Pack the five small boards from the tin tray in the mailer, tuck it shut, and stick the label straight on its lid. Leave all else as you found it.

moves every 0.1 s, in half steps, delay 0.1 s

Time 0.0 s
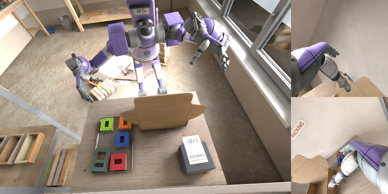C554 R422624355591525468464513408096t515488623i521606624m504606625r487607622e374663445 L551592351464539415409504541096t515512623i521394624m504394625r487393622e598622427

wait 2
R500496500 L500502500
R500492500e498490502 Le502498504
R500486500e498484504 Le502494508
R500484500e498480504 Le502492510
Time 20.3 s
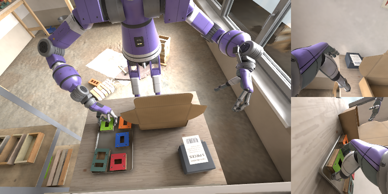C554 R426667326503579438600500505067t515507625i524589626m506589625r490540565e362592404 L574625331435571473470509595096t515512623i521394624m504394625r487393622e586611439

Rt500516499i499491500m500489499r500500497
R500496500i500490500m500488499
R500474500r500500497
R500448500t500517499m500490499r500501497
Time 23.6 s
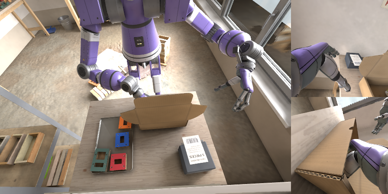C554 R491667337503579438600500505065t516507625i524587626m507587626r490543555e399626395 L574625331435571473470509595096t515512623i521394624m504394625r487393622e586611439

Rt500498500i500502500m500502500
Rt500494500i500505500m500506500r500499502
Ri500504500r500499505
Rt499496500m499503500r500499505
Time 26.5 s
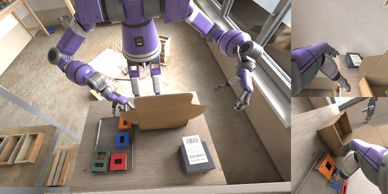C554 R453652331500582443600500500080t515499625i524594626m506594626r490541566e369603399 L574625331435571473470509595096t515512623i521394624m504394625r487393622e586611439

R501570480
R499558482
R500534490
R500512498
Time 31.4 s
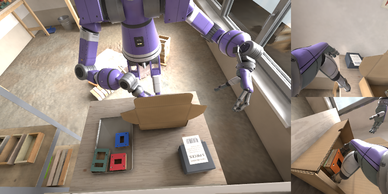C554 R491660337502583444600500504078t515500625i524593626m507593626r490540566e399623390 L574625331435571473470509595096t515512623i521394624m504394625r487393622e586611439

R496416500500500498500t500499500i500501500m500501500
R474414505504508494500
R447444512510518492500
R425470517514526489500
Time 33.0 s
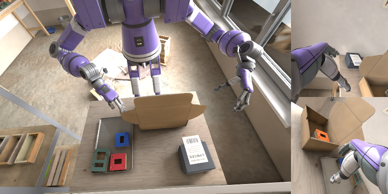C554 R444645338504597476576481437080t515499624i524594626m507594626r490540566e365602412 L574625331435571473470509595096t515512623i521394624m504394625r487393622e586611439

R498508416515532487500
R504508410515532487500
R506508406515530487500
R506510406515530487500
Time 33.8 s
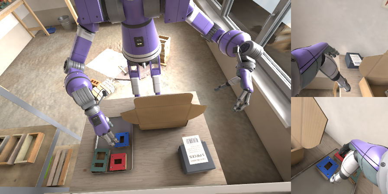C554 R444648305517598493539487409080t515499624i524594626m507594626r490540566e386615390 L574625331435571473470509595096t515512623i521394624m504394625r487393622e586611439

R504510406515532487500
R502508408513532487500
R504508412513530487500
R502506444508518492500
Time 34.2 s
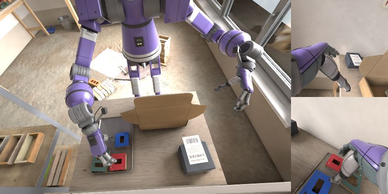C554 R446650284528596501514497401080t515499624i524594626m507594626r490540566e400614376 L574625331435571473470509595096t515512623i521394624m504394625r487393622e586611439

R501502480
R498500498498502502500
hold
hold
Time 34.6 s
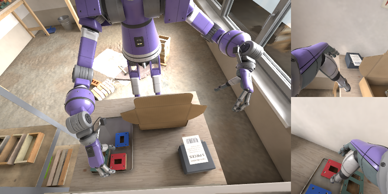C554 R446651276531595502506500400080t515499624i524594626m507594626r490540566e405612370 L574625331435571473470509595096t515512623i521394624m504394625r487393622e586611439

R504534500
R506566500
R510576500
R508560500
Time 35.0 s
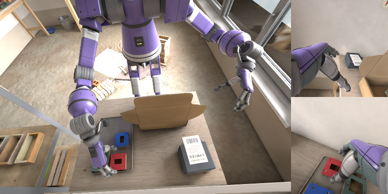C554 R447657277531595502506500400080t515499624i524594626m507594626r490540566e407613371 L574625331435571473470509595096t515512623i521394624m504394625r487393622e586611439

R504534500
R500512500
hold
Rt500502500i500498500m500498500
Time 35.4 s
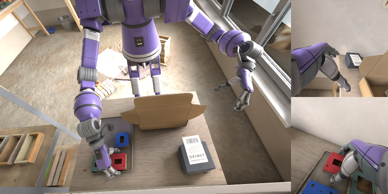C554 R448666276531595502506500400080t515499624i524594626m507594626r490540566e410615371 L574625331435571473470509595096t515512623i521394624m504394625r487393622e586611439

Rt500508500i500493500m500492500
Rt500502500i500501500m500500499
Rt500506500i500498500m500498499r500500499
Rt500512500i500494500m500495499r500500497
Rt500519499i499490500m499490499
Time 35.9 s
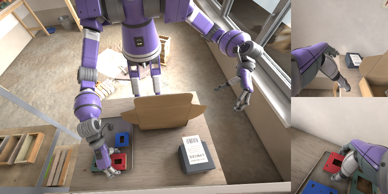C554 R448666276531595502506500400072t515504625i524591626m507591625r490540566e410615371 L574625331435571473470509595096t515512623i521394624m504394625r487393622e586611439

Ri499491500r500500497
Rt501516499i499489500m500490500r500500497
R500496502i500488500
R500474502m500490499r500501497
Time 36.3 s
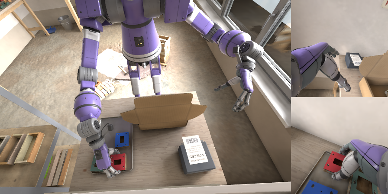C554 R448666276531595501506500400064t515509624i523589626m506588625r490541562e410615371 L574625331435571473470509595096t515512623i521394624m504394625r487393622e586611439

R500450500
R500434498
R500438500t502517499i499490500r500501497
R500460500
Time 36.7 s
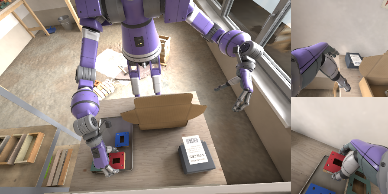C554 R448657276531595501506500400064t515509625i524588626m507587625r490542559e408614371 L574625331435571473470509595096t515512623i521394624m504394625r487393622e586611439

hold
hold
hold
R496492544
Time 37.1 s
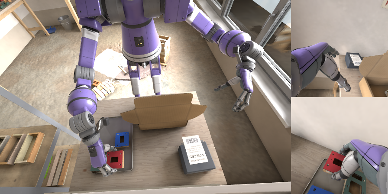C554 R448652276531595502506500400064t516509625i523588626m506586625r490542556e407613370 L574625331435571473470509595096t515512623i521394624m504394625r487393622e586611439

R490486588e439528563
R485484609
R487482608
R490484606
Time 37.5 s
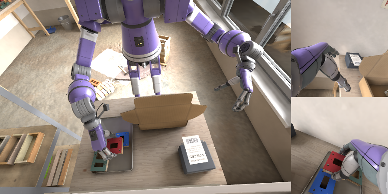C554 R446649293530595501506499400064t516509625i523588626m506586625r490542556e397617381 L574625331435571473470509595096t515512623i521394624m504394625r487393622e586611439

R489484608
R487484608502500498500
R491484608
R503484606
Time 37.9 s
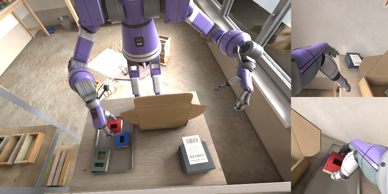C554 R443645316531595501505499400064t516509625i523588626m506586625r490542556e386619397 L574625331435571473470509595096t515512623i521394624m504394625r487393622e586611439

R522484599502500500500t500517498m500492499r500501499
R550486584
R577490563
R597494536
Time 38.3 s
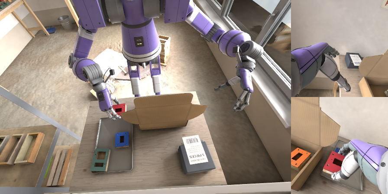C554 R450642335531595501505499400064t515509624i523588626m507587625r490543555e382620409 L574625331435571473470509595096t515512623i521394624m504394625r487393622e586611439

R605496515
R610498505
R610500501
R610500501500500500500
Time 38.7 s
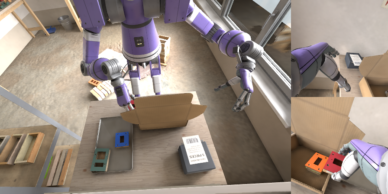C554 R472642338531595502505500400064t515509624i523588626m507587625r490543555e398629403 L574625331435571473470509595096t515512623i521394624m504394625r487393622e586611439

R610500501e596516464
R606500501e588506466
R606500501e574494455
R608500501e576488457
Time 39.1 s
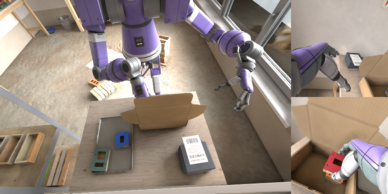C554 R495642338531595502505500400064t515509624i523588626m507587625r490543555e419633396 L574625331435571473470509595096t515512623i521394624m504394625r487393622e586611439

R598508500e575492475
R574536501e552500500
R536568502e513508517
R512586501e491512526
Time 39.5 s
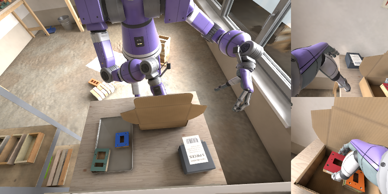C554 R513647339530595502505500400064t515509624i523588626m507587625r490543555e433631390 L574625331435571473470509595096t515512623i521394624m504394625r487393622e586611439

R500588500e485512527
R498574500e487510521
R498554500500502500500t501513500i500493500m500494500e491506514
R498528500t500504500i500498500m500498500
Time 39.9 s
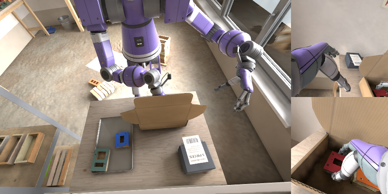C554 R514663339531595502505500400064t515509624i523588626m507587625r490543555e431633395 L574625331435571473470509595096t515512623i521394624m504394625r487393622e586611439

Rt500499500i500501500m500501500
Rt500499500i500501500m500501500
R500500500t500499500i500502500m500502500
Rt500498500i500502500m500502500
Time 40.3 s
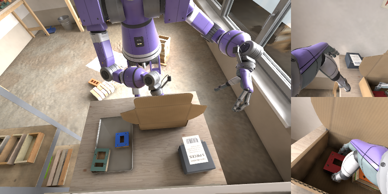C554 R514666339531595501504500400067t515506624i524589626m507588625r490543555e431633396 L574625331435571473470509595096t515512623i521394624m504394625r487393622e586611439

Rt500493500i500506500m500505500r500499502
Rr500499505
Rt500496500i500503500r500499506
Ri500499500r500499505
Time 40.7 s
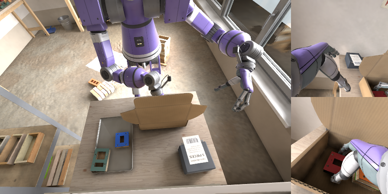C554 R514666339531595501504500400079t515500624i524595626m507593625r490542559e431633396 L574625331435571473470509595096t515512623i521394624m504394625r487393622e586611439

Ri500498500r500499505
Rr500499504
Rt500501500r500499503
hold
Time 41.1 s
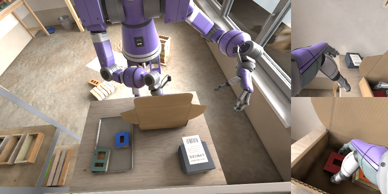C554 R514666339531595501504500400079t515500624i524593626m507593625r490541565e431633396 L574625331435571473470509595096t515512623i521394624m504394625r487393622e586611439

hold
R500458500
R498414500t500498500i500502500m499502500
R494394500
R482408505e499488474
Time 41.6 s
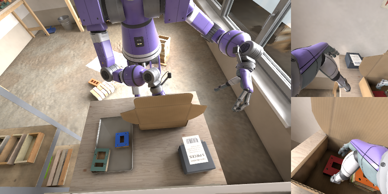C554 R514657338531595501504500400079t515500624i524594626m507594625r490540566e432633394 L574625331435571473470509595096t515512623i521394624m504394625r487393622e586611439

R448440510500498498500e462496490
R415474514500498496500e423504515
R395496516e403504530
R395500518500500498500e398498536
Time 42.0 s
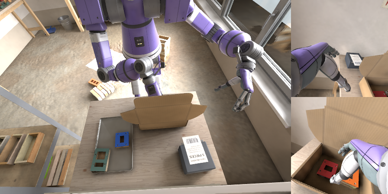C554 R507644340532595501505500400082t515498624i524595626m506595625r490540566e425632393 L574625331435571473470509595096t515512623i521394624m504394625r487393622e586611439

R397504518502498498500
R397502518502498496500
R395500516
R393502513500500496500
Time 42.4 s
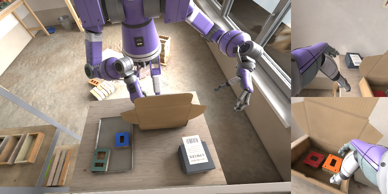C554 R482643344534594502506500400082t515498624i524595626m506595625r490540566e403630401 L574625331435571473470509595096t515512623i521394624m504394625r487393622e586611439

R398506500e394446542
R401508480500498496500
R416512452500498496500
R433516427500498496500
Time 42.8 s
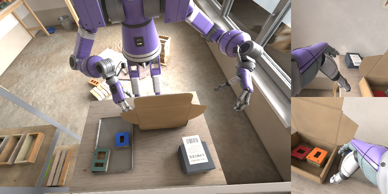C554 R460644344537593502507500400082t515498624i524595626m506595625r490540566e381620410 L574625331435571473470509595096t515512623i521394624m504394625r487393622e586611439

R458518410500500496500
R474518401500500496500
R484520397500500496500
R486520397
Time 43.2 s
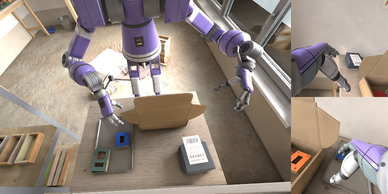C554 R451647329539592503507500400082t515498624i524595626m506595625r490540566e378615404 L574625331435571473470509595096t515512623i521394624m504394625r487393622e586611439

R486518397500500498500
R488518405500498498500
R492512442498500498500
R499504480
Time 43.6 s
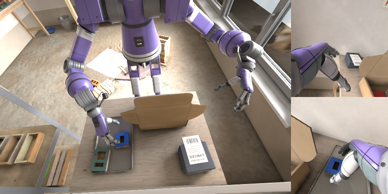C554 R447652305542591504508501400082t515498624i524595626m506595625r490540566e385615391 L574625331435571473470509595096t515512623i521394624m504394625r487393622e586611439

hold
R502500502
R502508500
R506534500
